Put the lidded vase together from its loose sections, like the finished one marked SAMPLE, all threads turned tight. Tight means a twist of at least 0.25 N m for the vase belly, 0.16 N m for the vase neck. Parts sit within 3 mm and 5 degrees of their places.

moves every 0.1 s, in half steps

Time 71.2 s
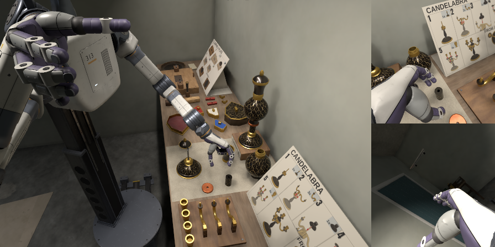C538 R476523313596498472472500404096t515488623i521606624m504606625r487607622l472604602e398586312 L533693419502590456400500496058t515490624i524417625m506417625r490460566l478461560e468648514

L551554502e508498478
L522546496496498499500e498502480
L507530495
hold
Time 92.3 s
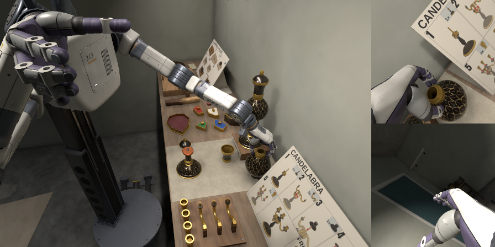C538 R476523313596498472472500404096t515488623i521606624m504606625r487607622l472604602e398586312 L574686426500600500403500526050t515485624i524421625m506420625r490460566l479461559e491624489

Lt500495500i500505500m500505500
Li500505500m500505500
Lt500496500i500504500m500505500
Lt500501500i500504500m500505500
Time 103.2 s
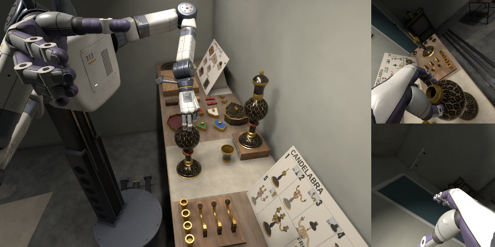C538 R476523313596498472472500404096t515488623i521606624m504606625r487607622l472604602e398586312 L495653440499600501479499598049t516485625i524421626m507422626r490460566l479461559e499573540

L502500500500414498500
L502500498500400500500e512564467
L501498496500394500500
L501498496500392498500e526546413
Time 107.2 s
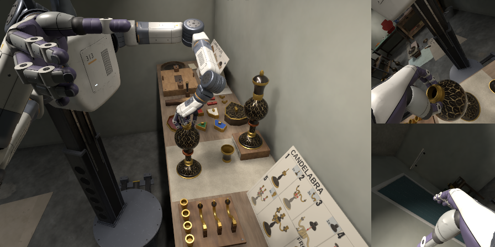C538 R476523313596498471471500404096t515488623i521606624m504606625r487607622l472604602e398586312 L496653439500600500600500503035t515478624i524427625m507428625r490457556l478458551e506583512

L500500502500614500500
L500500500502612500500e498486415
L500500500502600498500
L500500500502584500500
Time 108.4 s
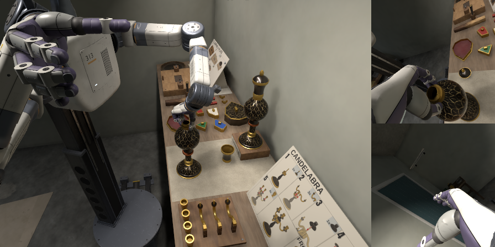C538 R476523313596498472472500404096t515488623i521606624m504606625r487607622l472604602e398586312 L495653439500600500571500429039t514480624i524426626m507426625r490457556l478458551e505581493

L502500502500412500500t501505500i500495499m500494499r500501502l500501501e504512554
L500500502500402500500m500495500r500502505l500501504
L500498502498396500500m500497500r500501504l500501503e500504586
L498500502498394500500r500502506l501501505
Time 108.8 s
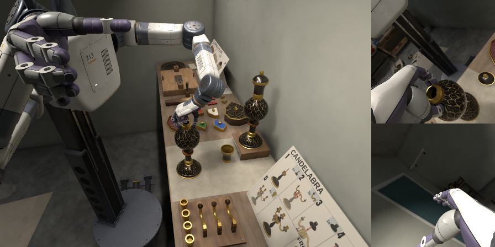C538 R476523313596498472472500404096t515488623i521606624m504606625r487607622l472604602e398585312 L496653439500600500598500479048t515484624i524422625m507421625r490458560l478460554e506583506

L500500502498394500500r500501505l500500503e492498595
L500500502498394500500m500501500r500501504l500500503
L500498502498392500500r500500502l500500502e482488595
L498500500500394500500r500500502
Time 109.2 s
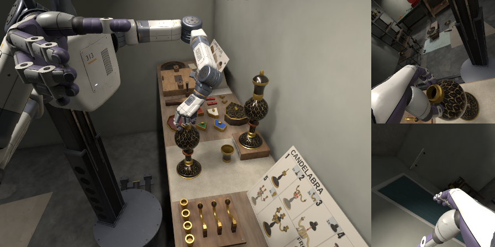C538 R476523313596498472472500404096t515488623i521606624m504606625r487607622l472604602e398586312 L496653439500600501582499558048t515485624i524421625m507422625r490460565l478460558e504582524

L498500500500396500500e478470578
L498498500498400500500
L498498500498416500500l501501501e487440535
L498498498498438500500
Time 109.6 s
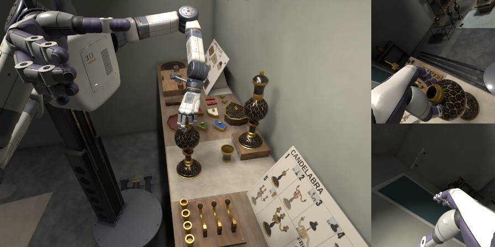C538 R476523313596498472472500404096t515488623i521606624m504606625r487607622l472604602e398585312 L496653440500600500532500595048t515485624i524421625m507422625r490460566l479461559e500574536

L500500498500450500500
L500502498500452500500e499440484
L498500500500452500500
L496498501500452502500
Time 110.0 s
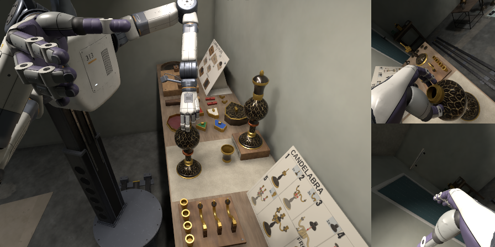C538 R476523313596498472472500404096t515488623i521606624m504606625r487607622l472604602e398585312 L495653439500600500504500600048t515485624i524421625m507422625r490460566l479461560e500563534

L498500500500450502500
L502500502500448500500
L502500502500442498500
Re500500500 L502500500500424498500e502568502
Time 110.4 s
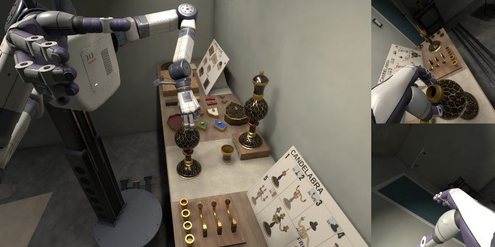C538 R476523313596498472472500404096t515488623i521606624m504606625r487607622l472604602e398585312 L495653440500600501470499595048t515485624i524421625m507422625r490460566l479461560e499573539

L500500498500404500500
L499500496500394500500e520560445
L499500496500392498500
L501500496500394498500e524546402
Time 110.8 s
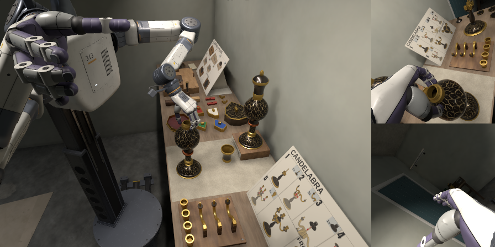C538 R476523313596498471471500404096t515488623i521606624m504606625r487607622l472604602e398586312 L495653440500600500416500555048t515485624i524421625m507422625r490460566l479461560e502585530

L502500498500396500500
L500500498502408500500e512538406
L498502498502428500500e507522421
L498500500502458500500
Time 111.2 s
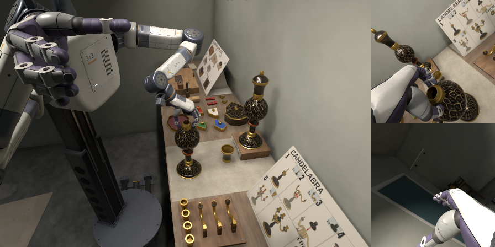C538 R476523313596498471471500404096t515488623i521606624m504606625r487607622l472604602e398586312 L495653439500600499400500495048t515485624i524421625m507422625r490460566l479461560e505592513

hold
L498502500502498502500
L500502500
Lt500498500i500502500m500502500
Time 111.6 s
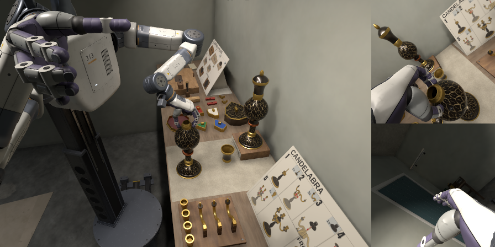C538 R476523313596498472472500404096t515488623i521606624m504606625r487607622l472604602e398586312 L495653439500600500401500488048t515485624i524421625m507422625r490460566l479461560e505593511

L500500500500502500500t500495500i500505500m500505500
L500500500500504500500
L500500500500506500500t500496500i500504500m500505500
L500500500500508500500t500496500i500504500m500505500
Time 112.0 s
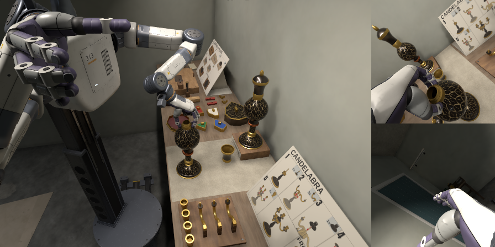C538 R476523313596498472472500404096t515488623i521606624m504606625r487607622l472604602e398586312 L495653439500600500400500491039t515480624i524426625m507427625r490460566l479461560e505592511

L500500500500516500500i500499500m499500500
L498500500500528500500i499501500m500502499r500500499e500482522
L498502500500548500500t500490498i499505499m500505498r500500497l500500498
L500500500500568500500t501484496i499510498m500509497e496462562
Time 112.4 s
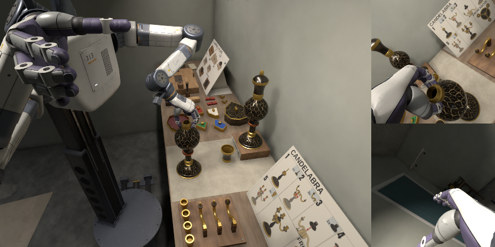C538 R476523313596498472472500404096t515488623i521606624m504606625r487607622l472604602e398586312 L495653439500600500401500515036t515478624i524427625m506427625r490460565l479461558e505589516

L500500500500588500500t501483496m500509497r500500497l501500497
L500500500500602500500i499509499m500510498r500500497e482452595
L500500500498610500500t500489498i499506500m500507499r500500497l501499497
L498500500498612502500t500487497i499507499m500508498r500500497e475438572
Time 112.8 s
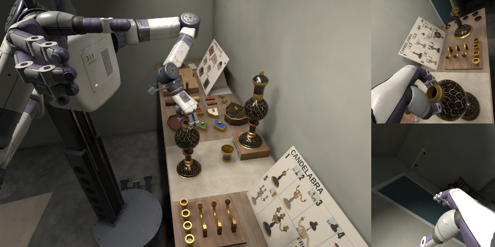C538 R476523313596498472472500404096t515488623i521606624m504606625r487607622l472604602e398586312 L495653439500600501433500575035t515478624i524427626m506428625r490460561l479460555e502581532

L498502500500604502500t500485497i499508499m500509498r500500497l500500498
L498502500500590502500t500483496i499509498m500510497l500500498
L496502501498580502500r500499497l500500498
L496500501498566502500i499509498l500499498e503402451
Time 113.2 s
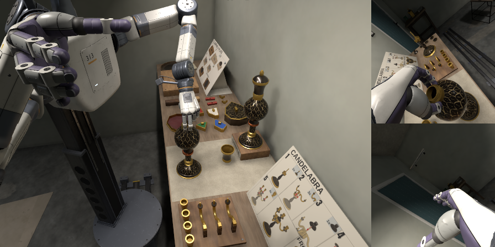C538 R476523313596498471472500404096t515488623i521606624m504606625r487607622l472604602e398586312 L495653439500600500488500599035t514478624i524428625m505428625r490459558l479460553e500566536

L500500500500550500500e503416444
L502500500500540498500e502468471
L500500500500538500500t502483496r499499499l500499499
L500500500500538500500t501486497i499507499m501508498e504568530
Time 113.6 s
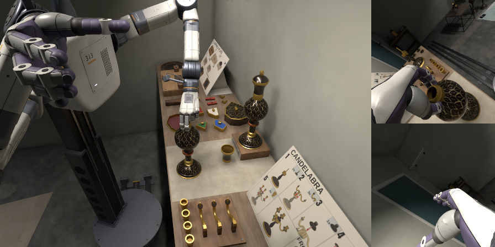C538 R476523313596498472472500404096t515488623i521606624m504606625r487607622l472604602e398585312 L495653439500600500516500599035t515478624i524428625m505428625r490458557l478459551e500558530

L500500500500540500500t500488498i499506499m501506498l500499499
L500500500500560500500r500498499e503604524
L500500500500584500500m500507498
L500502502500600500500
